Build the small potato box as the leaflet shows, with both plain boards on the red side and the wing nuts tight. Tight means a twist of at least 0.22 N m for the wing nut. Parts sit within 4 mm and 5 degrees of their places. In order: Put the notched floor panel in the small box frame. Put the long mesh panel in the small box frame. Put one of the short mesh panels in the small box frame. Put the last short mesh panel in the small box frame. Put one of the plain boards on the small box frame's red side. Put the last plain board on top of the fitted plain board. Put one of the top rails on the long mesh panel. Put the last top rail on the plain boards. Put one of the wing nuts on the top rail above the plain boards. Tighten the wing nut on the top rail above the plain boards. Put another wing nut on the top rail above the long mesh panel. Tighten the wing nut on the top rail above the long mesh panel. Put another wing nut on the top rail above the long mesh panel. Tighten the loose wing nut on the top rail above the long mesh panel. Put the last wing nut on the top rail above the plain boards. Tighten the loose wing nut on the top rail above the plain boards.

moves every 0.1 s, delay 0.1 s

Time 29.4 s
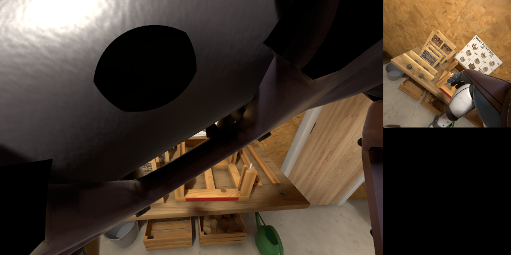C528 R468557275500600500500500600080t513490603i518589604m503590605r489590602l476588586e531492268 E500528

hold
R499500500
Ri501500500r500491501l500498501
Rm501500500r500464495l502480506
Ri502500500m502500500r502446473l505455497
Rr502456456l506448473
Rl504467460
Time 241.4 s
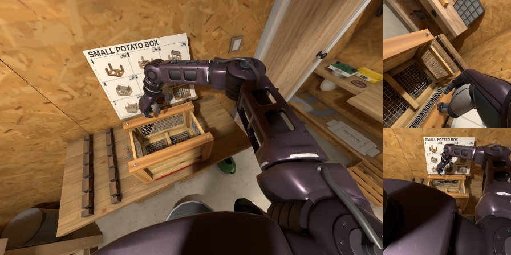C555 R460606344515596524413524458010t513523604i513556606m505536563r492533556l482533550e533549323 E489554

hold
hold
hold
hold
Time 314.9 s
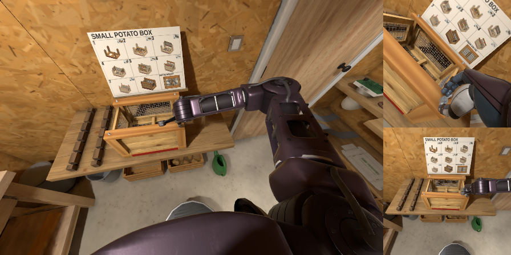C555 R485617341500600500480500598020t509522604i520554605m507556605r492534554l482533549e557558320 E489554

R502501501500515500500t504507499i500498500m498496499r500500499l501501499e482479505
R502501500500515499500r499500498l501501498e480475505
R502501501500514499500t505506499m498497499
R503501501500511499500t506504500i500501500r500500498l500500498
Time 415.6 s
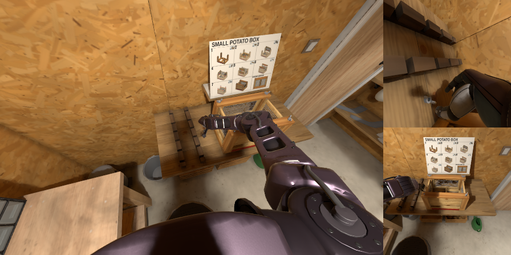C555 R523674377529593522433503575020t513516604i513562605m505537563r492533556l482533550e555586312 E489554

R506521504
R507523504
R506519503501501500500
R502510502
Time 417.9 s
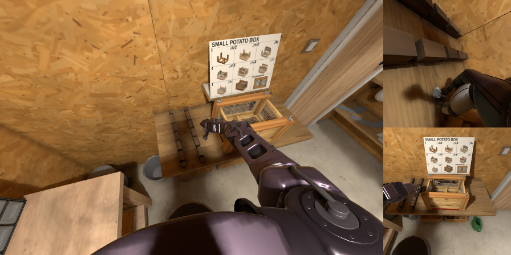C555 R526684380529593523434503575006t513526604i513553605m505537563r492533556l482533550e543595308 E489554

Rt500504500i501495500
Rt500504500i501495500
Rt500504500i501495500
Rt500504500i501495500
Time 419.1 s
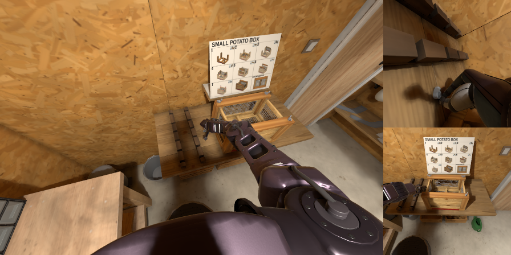C555 R525681378530593523434503575000t512533604i514544605m505537558r492534552l483533547e549592309 E489554

R492477494t502511496m500500497r500500498l500500498
R494485495
Rm500500497r500500498l500500498
hold
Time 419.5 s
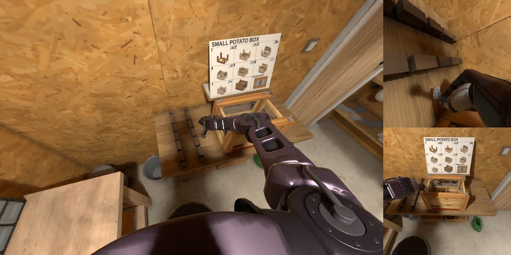C555 R523674377530593523434503575000t512533604i514544605m505537555r492533550l482533545e555586312 E489554

Rm500500498r500500498l500501498
hold
R499491499499500500500
R498476500498501500500m500501499r499501499l500501499
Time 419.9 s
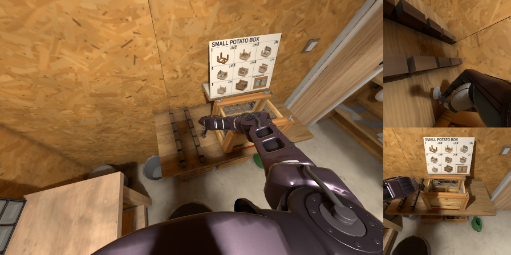C555 R523672377530593522434504575000t512533604i514544605m505537554r492533548l482534543e555585312 E489554

R497460502496502500500
R498447502494503499500
R498439502494503499500
R498437501493502499500r500501499
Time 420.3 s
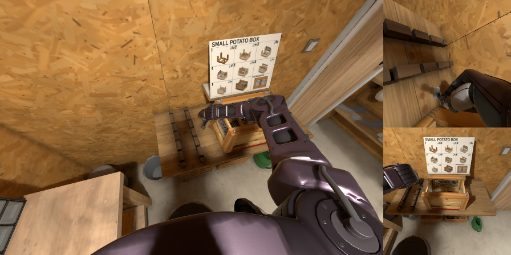C555 R522649378532594514437510577000t512533604i514544605m505538553r491534548l482535543e561567317 E489554

R503437497493496500500
R512440490495486501500
R520452483497477502500
R526467478498470504500
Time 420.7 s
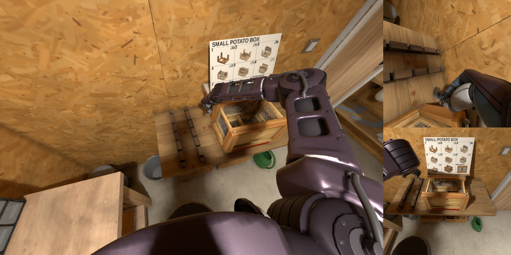C555 R527628375528595514424513563000t512533604i514544605m505538553r492535547l482535543e574549314 E489554

R528479475500466504500e547503471
R528485471502464505500
R530488466503462505500
R530490460504460504500
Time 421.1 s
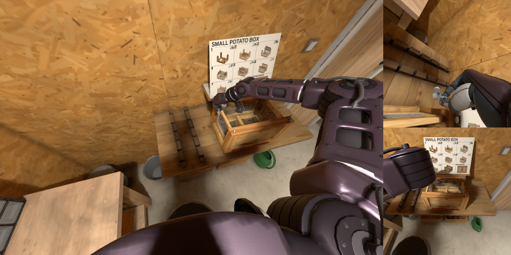C555 R539620363511596526401507515000t512533604i514544605m505538553r492535547l482535543e593552300 E489554

R529492456505461504500
R525494458505464504500
R521497465504470503500
R514505476502480502500
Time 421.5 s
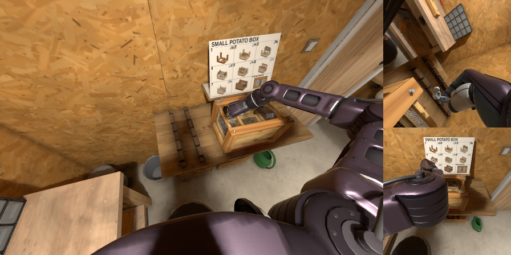C555 R549618346490593534407503464000t512533604i514544605m505538553r492535547l482535543e603555287 E489554

R507512487501489501500
R502510495
hold
hold
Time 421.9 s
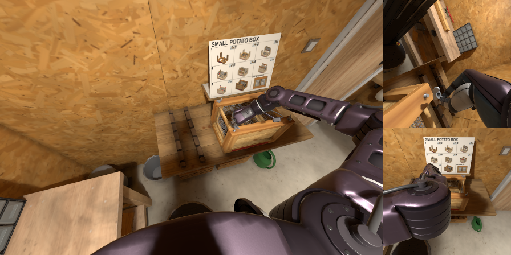C555 R551621342486593534411502455000t512533604i514544605m505538553r492535547l482535543e604557285 E489554

hold
R504504499497500504500
R508508499494500508500
R507509500494500507500
R502508500496500505500
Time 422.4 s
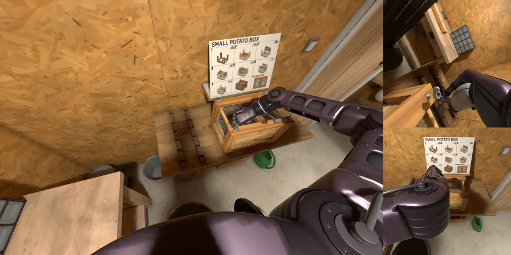C555 R554624342478593528411492455000t512533604i514544605m505538553r492535547l482535543e603559286 E489554

R497506500
R495504500
R496502500500500500500
hold
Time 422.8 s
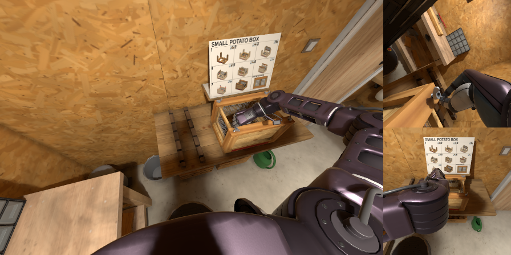C555 R553626343476593526411489456000t512533604i514544605m505538553r492535547l482535543e602560287 E489554

hold
R498500499
R497500499
hold
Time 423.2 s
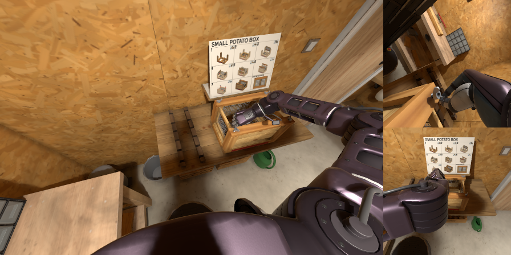C555 R552627343475593526411489456000t512533604i514544605m505538553r492535547l482535543e602560288 E489554

hold
hold
Rt503512496r500501500
hold
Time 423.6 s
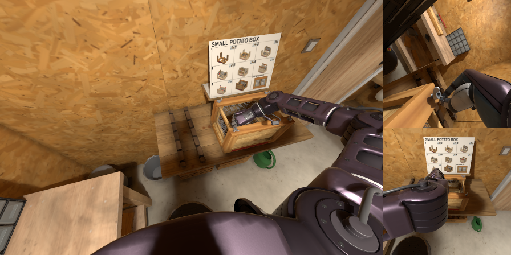C555 R552627343475593526411489456000t512533604i514544605m505538553r492535547l482535543e602560288 E489554

R498500500
hold
R498500499
R498501499
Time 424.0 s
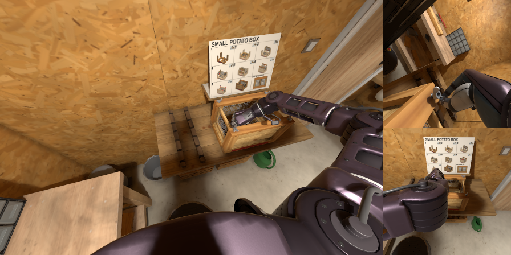C555 R552627343475593526411489456000t513533604i514544605m505538553r492536547l482535543e602560288 E489554

hold
R498500500
hold
R498500499
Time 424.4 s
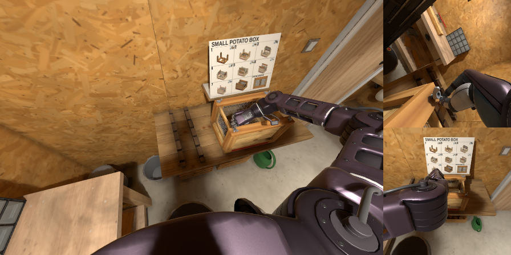C555 R552627343475593526411489456000t513533604i514544605m505538553r492536547l482535543e602561288 E489554

hold
R499501499
hold
hold
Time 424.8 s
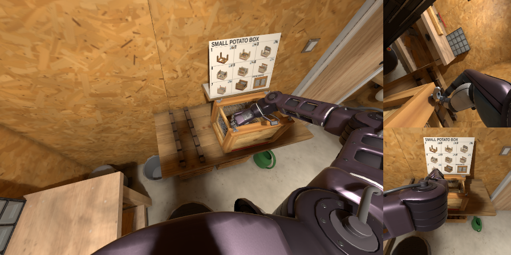C555 R552628343475593526411489456000t513533604i514544605m505538553r492536547l482535543e602561288 E489554

R498499500
hold
Rt502509497i502491497
Rt500503499i500497499
Rt500499500i500501500
Rt500497500i499503500
Rt500495500i499505500
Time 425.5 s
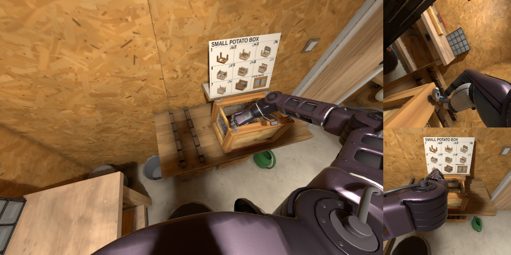C555 R552628343475593526411489456000t513530605i514546606m505538553r492536547l482535543e602561288 E489554

Rt500483499i499519499m500499504r500500503l500500502
Rt500477500i499525500m500499503r500499503l500499503
Rt499482500i499520500m500499506r500498506l501498505
Ri500510500m500500505r500499503l500499503
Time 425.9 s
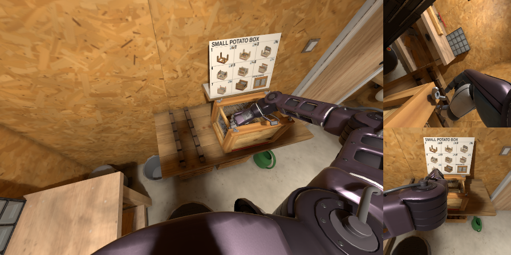C555 R552628343475593526411489456031t513509605i512569606m505536558r492534552l482533547e602561288 E489554

Rm500500505r500500503l500500503
Rm500500503r500500502l500500501
Rm500500502l500500501
R499500499499499499500r500500502l500500501
R500499498495499495500
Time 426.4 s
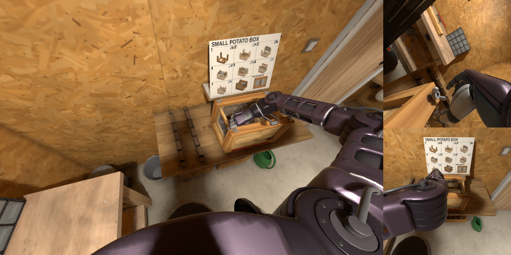C555 R552628343476593526411489455033t512507605i513570605m505536562r492534554l482533548e601561289 E489554

R501499496490499490500r500500501
R502499496487499487500
R502498496486498486500
R501499496488498488500l501499501
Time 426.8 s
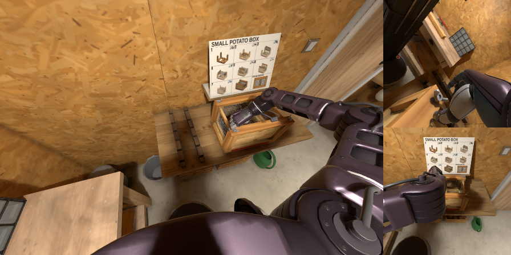C555 R553628341490599511411496455033t512507605i513570605m505537562r492534555l482534549e598559294 E489554

R500499497492499492500
R500499498496500496500
R500499498
hold
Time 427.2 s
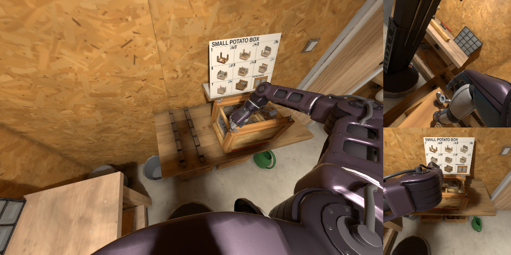C555 R554627340500600500411500454033t512507605i513570605m505537562r492534555l482533550e595559296 E489554

hold
hold
hold
R498500499
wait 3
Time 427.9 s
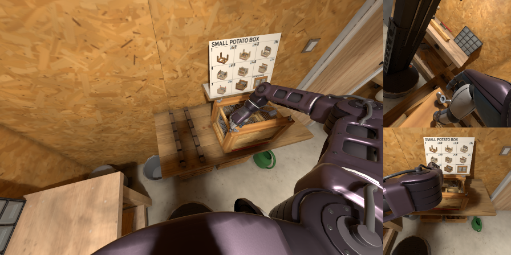C555 R554628340500600500411500454033t512507605i513570605m505537562r492534555l482533550e595559296 E489554

Ri500501500m500500501
Rt500496501i501506501m499501510
Rt500490500i504510500m499512529
Rt500485499i505515499m499531539
Rt501486498i505510499m501549532
Ri504508499m501538515
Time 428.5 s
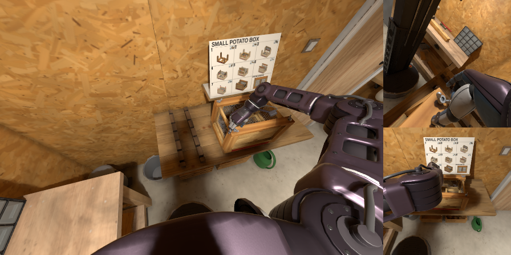C555 R554628340500600500411500454061t512496605i517584605m504554598r492534555l482533550e595559296 E489554

Ri502504499m501523502
Rm500510499
hold
R497499496t500511501i500489501m500495500
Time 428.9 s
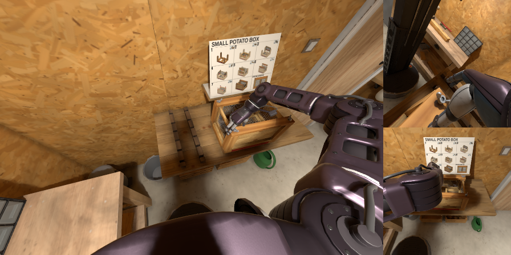C555 R554628340500600500411500454080t513490603i520590604m505588605r492534555l482533550e595559296 E489554

R495498489m500491500
R493499486t500505501i500497501m500496500
R490500489t500508501i500497500m500494500r500500498l500500498e502496498
R489501492t500502500i500499500m500499500r500499500l500501500
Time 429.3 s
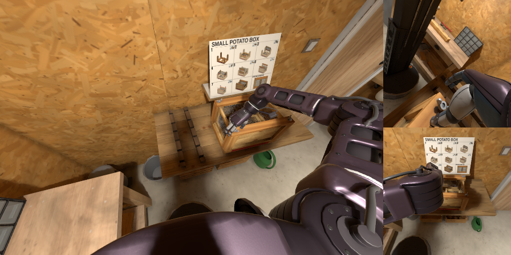C555 R551628336500600500411500454070t513499605i520582606m505581605r492534555l482533550e597558295 E489554

R490501493499500500500t500507500i500495500m500497500r500500499l500500499
R493500492t500509500i500496500m500496500r500500498l500500498
R494499493t499500500i500501500m500498500r500500501l500500501
R493499493t500497500i500501500m501500500
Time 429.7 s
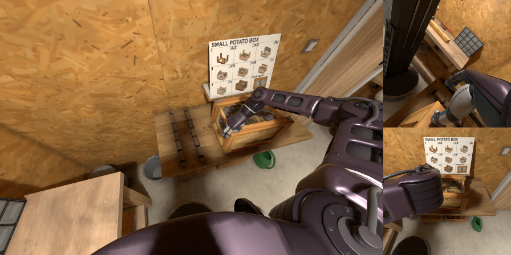C555 R549628333500600499411500454061t512503605i520576606m505577605r492534553l482533548e597558294 E489554

R492499494m500501500l500500502
R491499495t501499500m500501500
R490500497t502503500i500500499
R490500499t502505500
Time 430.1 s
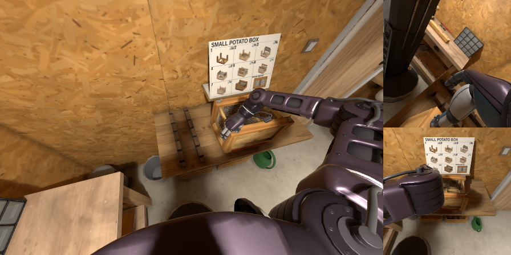C555 R546629332500600499411500454070t512495604i520578606m505578605r492533556l482533550e597559294 E489554

R491499500t501507501
R491499502t500508501
R491499504
R492499506t497508501
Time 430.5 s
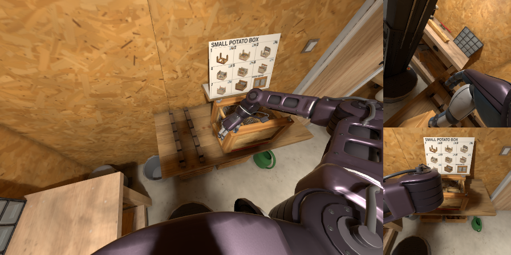C555 R542629333500600499411500454067t516498604i520578605m505578605r492534556l482533550e595559297 E489554

R494500507t495508500
R496500508
R498499508t493504500
R500499509t493501500
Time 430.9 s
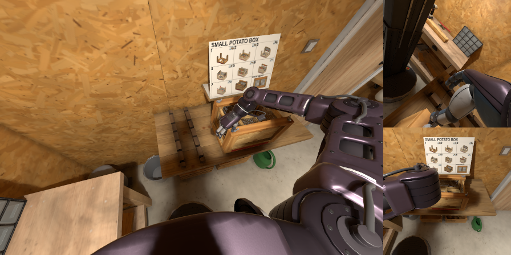C555 R542629336500600499411499454059t515506605i520578605m505578605r492534556l482533550e594560299 E489554

R502500508t494498500
R504500507t495496500
R505500506t496495499
R506500505t496494499
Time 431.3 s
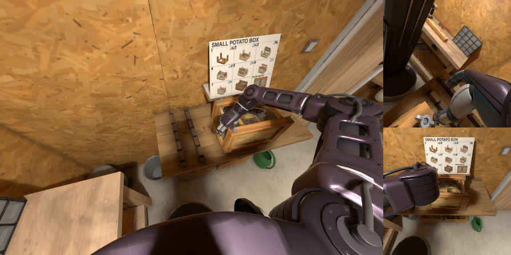C555 R543629339500600499411499454058t511507605i520578605m505578605r492534556l482533550e593560300 E489554

R507500503t497493499
R508500501t499492499
R508500499t501491499
R507500497t502492499
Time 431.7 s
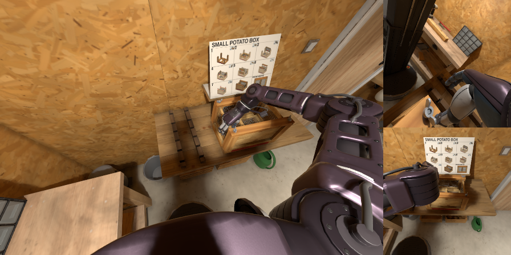C555 R547629339500600500411500454063t508502604i520578605m505578605r492534556l482533550e594560299 E489554

R506500495t503493499
R505499493t505495500
R504499492
R503499492t506498500
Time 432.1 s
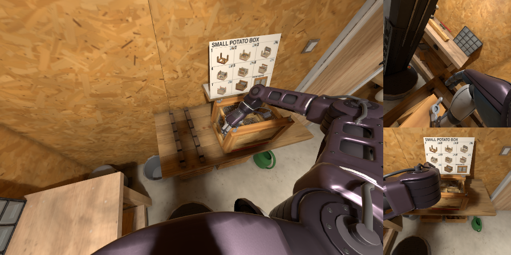C555 R549629337500600500411500454068t509497604i520578605m505578605r492534556l482533550e595560296 E489554

R501500491t506499500
R499500490t506500500
R498499491t506501501
R496499491t505503501
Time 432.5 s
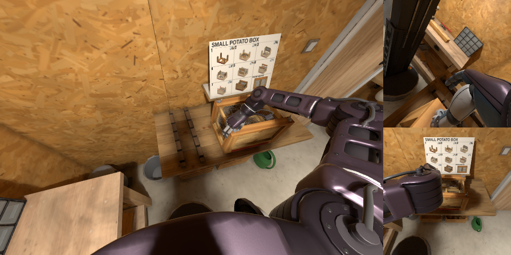C555 R549629334500600500411500454069t512496604i520578605m505578605r492534556l482533550e597559294 E489554

R494499492t505504501
R493499493t504505501e501496500
R492499495t504506501
R491499496t502507501
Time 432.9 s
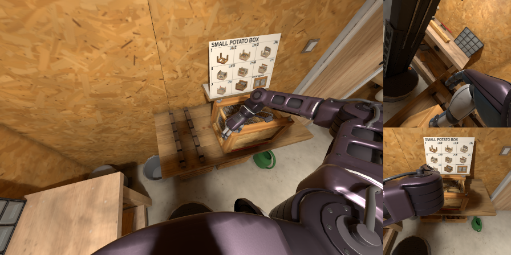C555 R547628332500600499411500454069t514496604i520578605m505578605r492534556l482533550e597558294 E489554

R491500498
R491499500t500507501
R491499501t499508501
R491499503
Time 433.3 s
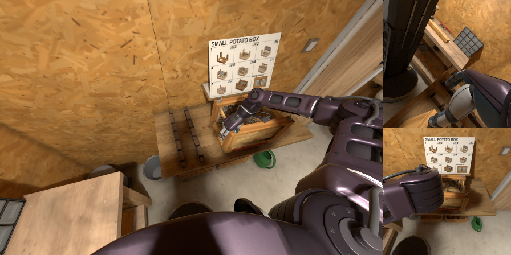C555 R544628332500600499411500454067t516498605i520578605m505578605r492534556l482533550e596558296 E489554

R492500505t497507500
R493500506t496506500
R495499507t495505500
R497499508t494503500
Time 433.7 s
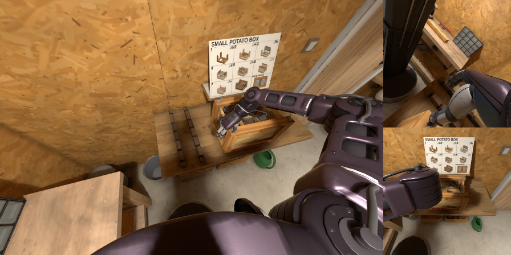C555 R542628334500600499411499454061t517504605i520578605m505578605r492534556l482533550e594558298 E489554

R499500509t494501500
R501500509t494499499
R502500508t494497499
R503500507t494496499
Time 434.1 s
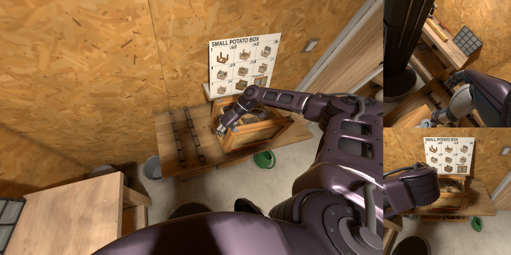C555 R542628338500600499411499454058t513507605i520578605m505578605r492534556l482533550e593559300 E489554

R505500506t495494499
R507500505t496493499
R508500503t498492499
R508500500t499491500
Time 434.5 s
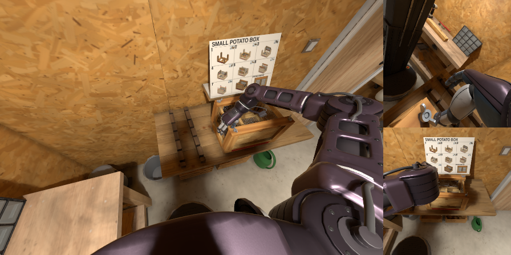C555 R545628339500600499411499454061t509504604i520578605m505578605r492534556l482533550e593559299 E489554

R508500498t501492500
R507499496t502493500
R506499495t504495499
R505499493t505496499
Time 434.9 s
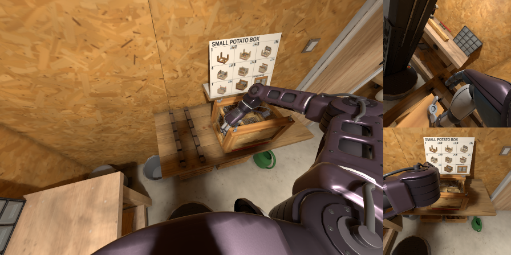C555 R548628339500600499411500454066t508499604i520578605m505578605r492534556l482533550e595559297 E489554

R503500492t506498500
R502500491t506499500
R500499491t506500500
R498499491t506501500
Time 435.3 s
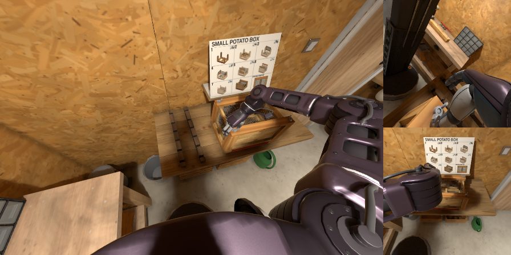C555 R549628335500600499411500454068t511497604i520578605m505578605r492534556l482533550e597559295 E489554

R497499491t506502501
R496499491
R494499492t505503501
R493499493t504505501
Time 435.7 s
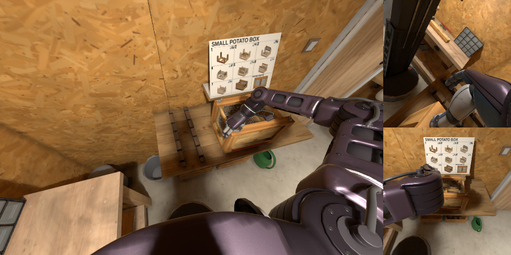C555 R548628333500600499411500454069t513496604i520578605m505578605r492534556l482533550e598559294 E489554

R491499495t503506501
R491500497t502507501
R491500499t501507501e496497505
R491499500t500508501e496497505
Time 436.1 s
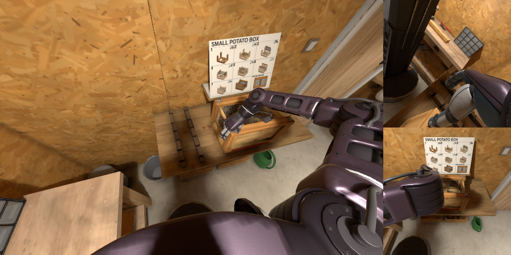C555 R545628332500600499411500454068t516497604i520578605m505578605r492534556l482533550e597558295 E489554

R490499502t498508500
R491499504
R493499505t496506500
R495499506t495504500
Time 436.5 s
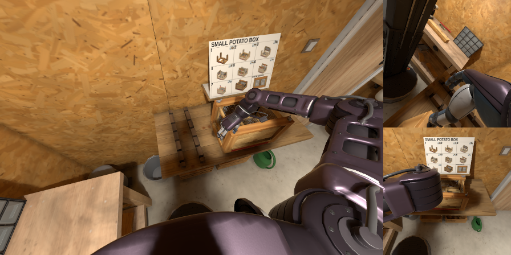C555 R542629333500600499411499454063t517502604i520578605m505578605r492534556l482533550e595559297 E489554

R496500507t494503500
R497500508t494502500
R499499509t493500500
R500499507
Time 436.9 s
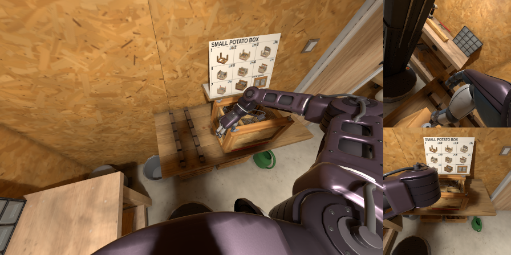C555 R542629336500600499411499454059t515506605i520578605m505578605r492534556l482533550e593559299 E489554

R500500504t494497500
Rt495495500
Rt496494499
Rt497494499
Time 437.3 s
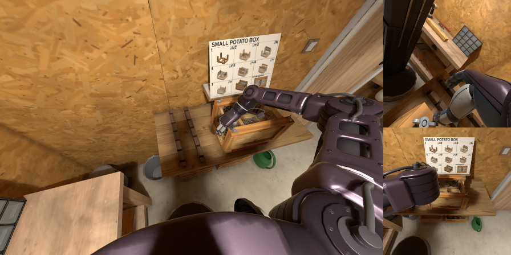C555 R542629337500600499411499454060t511505605i520578605m505578605r492534556l482533550e593559299 E489554

Rt498494499
R500500500t499494499
R502500502
R504499504t500495499
